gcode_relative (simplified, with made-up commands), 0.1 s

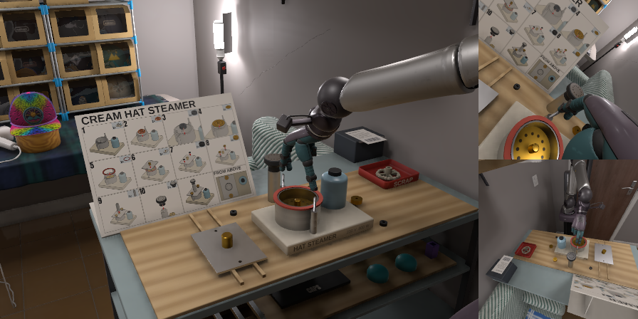R 542 119 153, 0 -5 -100, 100 -9 0, 96, tips 15 -12 123, 22 106 124, 6 101 126, -10 41 66, -22 39 59. Base. Camera -161 690 586, 79 -47 -40, -52 -85 -2

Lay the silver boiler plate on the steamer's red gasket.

G91 G1 X-0.1 Y0.7 Z0.2
M100 (thumb) 0.0 2.1 0.1
M100 (index) 1.0 -3.1 0.7
M100 (middle) -0.2 -3.8 -0.4
